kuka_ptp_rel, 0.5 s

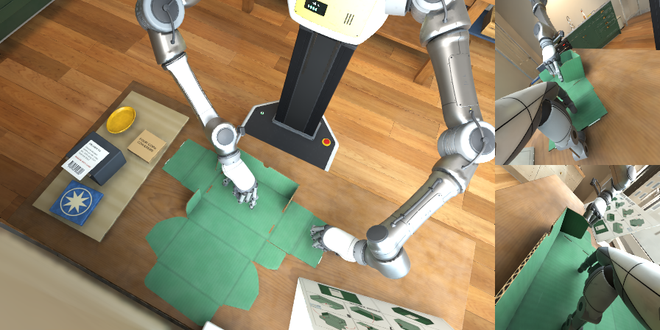R joints 78 37 -117 91 9 -11 68, 631 -15 16, 19 -2 -98, 32 95 4, 68, tips 9 -10 132, 17 102 136, 6 47 80, -11 43 72. L joints 52 48 -59 64 120 -68 -88, 648 276 7, -2 -14 -99, 11 98 -14, 24, tips 15 -22 122, 17 -78 124, 7 -47 80, -11 -43 71. Torso joints 752. Base. Camera 1016 106 989, -45 -13 -88, -44 89 9

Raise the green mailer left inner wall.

R: PTP_REL {A1 0.01, A2 -0.78, A3 -0.04, A4 -0.75, A5 0.41, A6 0.10, A7 0.00}
R: GRIP(53.1)
R: SET_index({index_x -1.0, index_y 0.4, index_z 0.1})
L: PTP_REL {A1 0.26, A2 -0.06, A3 -0.61, A4 2.07, A5 -0.38, A6 1.40, A7 1.93}
L: GRIP(14.4)
L: SET_thumb({thumb_x 0.5, thumb_y -2.3, thumb_z -0.5})
